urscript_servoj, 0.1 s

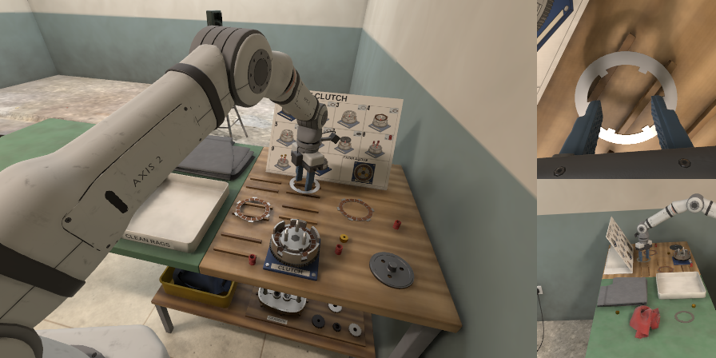R joints 36 63 60 0 57 34, 633 -413 863, 0 -1 -100, -94 -35 0, 47. Torso joints 535. Base. Camera -28 -242 1333, 82 -7 -57, -7 -100 3
servoj([0.6238, 1.1005, 1.0476, -0.0043, 0.9867, 0.5872])
rq_move(145)
set_torso([0.535])
set_base([0.000, 0.000, 0.0000])

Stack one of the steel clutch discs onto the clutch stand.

servoj([0.6322, 0.9930, 1.1475, -0.0046, 0.9955, 0.5966])
rq_move(138)
